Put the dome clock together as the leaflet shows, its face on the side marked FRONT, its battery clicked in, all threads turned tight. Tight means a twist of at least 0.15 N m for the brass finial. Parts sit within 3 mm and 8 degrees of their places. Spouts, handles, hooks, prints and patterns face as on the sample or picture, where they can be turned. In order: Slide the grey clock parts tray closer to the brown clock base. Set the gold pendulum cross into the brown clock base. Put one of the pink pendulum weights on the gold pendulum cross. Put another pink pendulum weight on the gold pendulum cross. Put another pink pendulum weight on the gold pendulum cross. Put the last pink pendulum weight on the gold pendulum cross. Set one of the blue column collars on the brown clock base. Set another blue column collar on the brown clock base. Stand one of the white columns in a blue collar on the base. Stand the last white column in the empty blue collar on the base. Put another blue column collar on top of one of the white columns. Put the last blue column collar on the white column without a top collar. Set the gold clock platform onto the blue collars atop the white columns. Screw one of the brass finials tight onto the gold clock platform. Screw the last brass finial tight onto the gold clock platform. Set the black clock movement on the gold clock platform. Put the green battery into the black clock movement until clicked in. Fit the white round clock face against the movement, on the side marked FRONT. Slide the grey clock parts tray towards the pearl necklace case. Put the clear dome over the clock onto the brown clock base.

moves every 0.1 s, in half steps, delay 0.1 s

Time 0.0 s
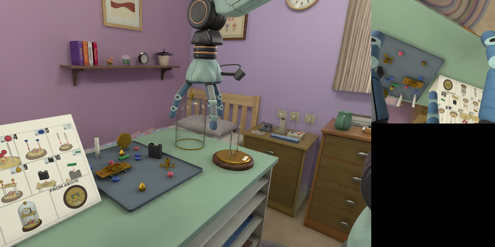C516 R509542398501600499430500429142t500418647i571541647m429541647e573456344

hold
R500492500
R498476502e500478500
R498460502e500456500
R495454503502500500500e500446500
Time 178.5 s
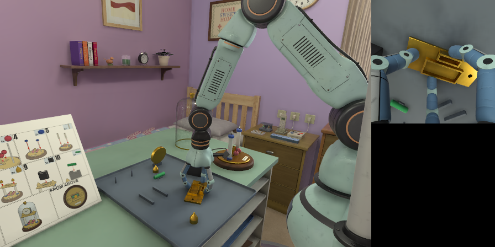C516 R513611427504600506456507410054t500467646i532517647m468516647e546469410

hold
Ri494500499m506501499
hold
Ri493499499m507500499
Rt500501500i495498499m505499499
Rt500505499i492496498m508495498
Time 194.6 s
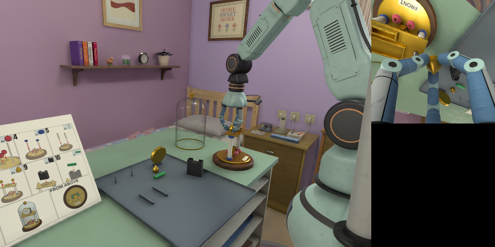C516 R549569475499600499436499423017t500485646i515508646m484510646e583452416

R543476590
R539482588500502500500
R535490577500502500500
R525500556
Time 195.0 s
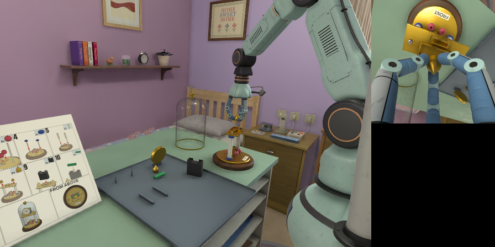C516 R557565492499600499435499424017t500485646i515508646m484510646e585455423

R515508536502502498500
R507508516
hold
hold
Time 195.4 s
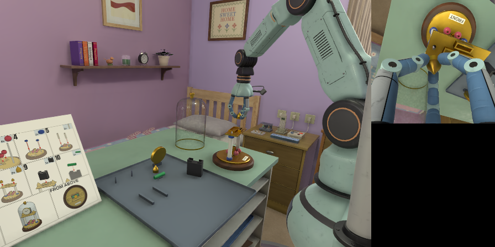C516 R561566501500600500434500425017t500485646i515508646m484510646e585459429

hold
R504514499t500510495i486493492m513491492
R509526496
R507532497
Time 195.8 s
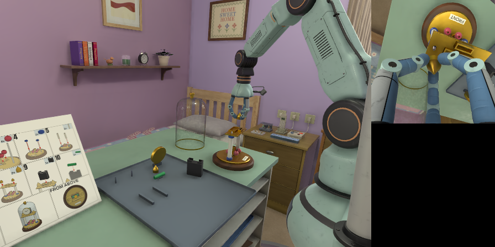C516 R562567501500600500434500425017t500485646i515508646m484509646e585459429

R505532497498500498500
R502528498
R500522500500500500500
R500512500
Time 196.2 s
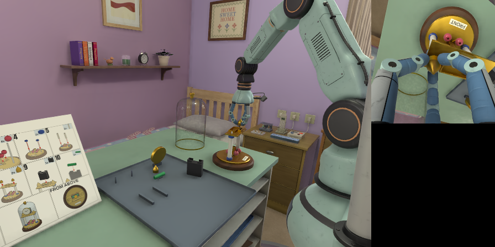C516 R563574500501600499434500425017t500485646i514508645m483509646e584461432

hold
hold
Rt500508496i490494495m511494495
Rt500503499i497498499m504498499
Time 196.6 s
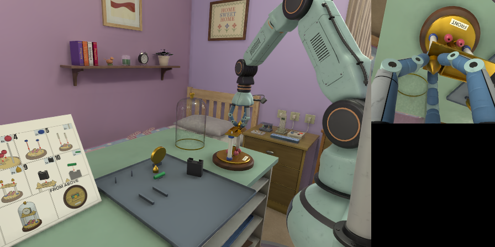C516 R563575500501600499434500425017t500485646i514508645m483509646e584461433

Rt500499500i501501500m499501500
Rt500497500i503502500m497501500
Rt500495499i504502499m496502499
Rt500496500
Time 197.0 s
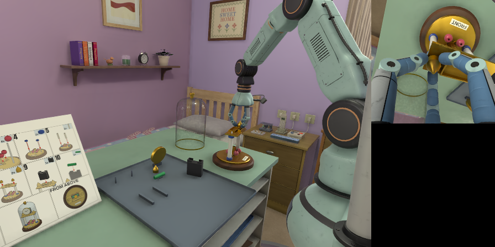C516 R563575500501600499434500425023t500482646i516510646m481510646e584461433

Ri502501500
Rt500497501i502501501m501500501
Ri502501501m501500501
hold
Rt500499500
Rt500499500
hold
Rm500501500
R498494498
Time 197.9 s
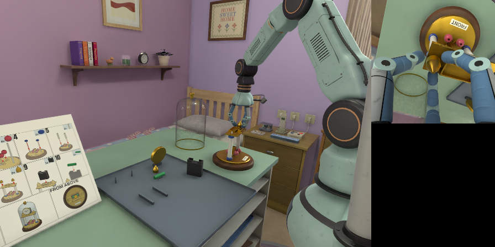C516 R563575500501600499434500425031t500476647i520512646m479511646e584461433

R496490497
R496492497
hold
hold
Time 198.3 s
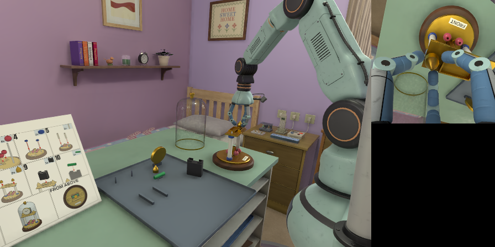C516 R562574500501600499434500425031t500476647i520512646m479512646e584460432

hold
R500500500500456500500t500503499i499499499m502499499
R500500500500412500500t500507497i494496497m507496497
R500500500500398500500t500502499i498499499m502499499
R500500500500404500500t500505498i494496498m506496498
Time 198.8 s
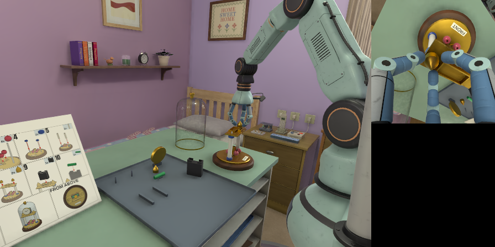C516 R562574500501600499461500408027t500479646i519511645m481511645e584460432

R500500500500440500500t500507497i490495496m510494496
R500500500500478500500t500509497i489494495m511493495
Rt500505499i495497498m505497498
Rt500494503i508505504m492505504
